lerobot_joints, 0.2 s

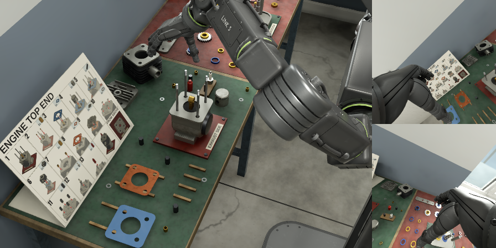R joints 40 107 -21 106 105 -65 31, 431 -456 1223, 9 26 -96, 96 -27 2, 81, tips 13 -10 103, 18 89 104, 3 90 105, -11 90 102, -24 88 86. L joints 152 37 -125 104 106 -68 58, 503 146 1284, 0 0 -100, -100 0 0, 81, tips 13 10 103, 18 -89 104, 3 -90 105, -11 -90 102, -24 -88 86. Torso joints 761. Base. Camera 170 928 1954, 25 -64 -73, -93 -37 1
{"right_j1.pos": 40.5, "right_j2.pos": 107.3, "right_j3.pos": -20.9, "right_j4.pos": 106.1, "right_j5.pos": 105.0, "right_j6.pos": -65.0, "right_j7.pos": 30.7, "right_grip.pos": 100, "right_thumb_x.pos": 12.5, "right_thumb_y.pos": -10.4, "right_thumb_z.pos": 103.3, "right_index_x.pos": 17.7, "right_index_y.pos": 89.0, "right_index_z.pos": 104.3, "right_middle_x.pos": 3.3, "right_middle_y.pos": 89.6, "right_middle_z.pos": 105.3, "right_ring_x.pos": -10.5, "right_ring_y.pos": 89.9, "right_ring_z.pos": 102.2, "right_little_x.pos": -23.7, "right_little_y.pos": 87.8, "right_little_z.pos": 85.8, "left_j1.pos": 151.8, "left_j2.pos": 37.1, "left_j3.pos": -124.6, "left_j4.pos": 103.9, "left_j5.pos": 105.8, "left_j6.pos": -67.6, "left_j7.pos": 57.7, "left_grip.pos": 100, "left_thumb_x.pos": 12.6, "left_thumb_y.pos": 10.3, "left_thumb_z.pos": 103.3, "left_index_x.pos": 17.7, "left_index_y.pos": -89.0, "left_index_z.pos": 104.3, "left_middle_x.pos": 3.3, "left_middle_y.pos": -89.5, "left_middle_z.pos": 105.2, "left_ring_x.pos": -10.5, "left_ring_y.pos": -90.1, "left_ring_z.pos": 102.1, "left_little_x.pos": -23.7, "left_little_y.pos": -87.9, "left_little_z.pos": 85.7, "t1.pos": 761.0, "forward.pos": 0.0, "left.pos": 0.0, "turn_left.pos": 0.0}

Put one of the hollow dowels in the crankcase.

{"right_j1.pos": 53.5, "right_j2.pos": 98.6, "right_j3.pos": -36.6, "right_j4.pos": 108.1, "right_j5.pos": 100.5, "right_j6.pos": -63.4, "right_j7.pos": 31.5, "right_grip.pos": 100, "right_thumb_x.pos": 12.5, "right_thumb_y.pos": -10.3, "right_thumb_z.pos": 103.3, "right_index_x.pos": 17.8, "right_index_y.pos": 89.0, "right_index_z.pos": 104.3, "right_middle_x.pos": 3.3, "right_middle_y.pos": 89.6, "right_middle_z.pos": 105.3, "right_ring_x.pos": -10.6, "right_ring_y.pos": 89.9, "right_ring_z.pos": 102.2, "right_little_x.pos": -23.7, "right_little_y.pos": 87.8, "right_little_z.pos": 85.8, "left_j1.pos": 151.7, "left_j2.pos": 37.1, "left_j3.pos": -124.7, "left_j4.pos": 103.9, "left_j5.pos": 105.7, "left_j6.pos": -67.6, "left_j7.pos": 57.7, "left_grip.pos": 100, "left_thumb_x.pos": 12.6, "left_thumb_y.pos": 10.3, "left_thumb_z.pos": 103.3, "left_index_x.pos": 17.7, "left_index_y.pos": -89.0, "left_index_z.pos": 104.3, "left_middle_x.pos": 3.3, "left_middle_y.pos": -89.5, "left_middle_z.pos": 105.2, "left_ring_x.pos": -10.5, "left_ring_y.pos": -90.1, "left_ring_z.pos": 102.1, "left_little_x.pos": -23.7, "left_little_y.pos": -87.9, "left_little_z.pos": 85.7, "t1.pos": 761.0, "forward.pos": 0.1, "left.pos": -0.1, "turn_left.pos": 0.0}
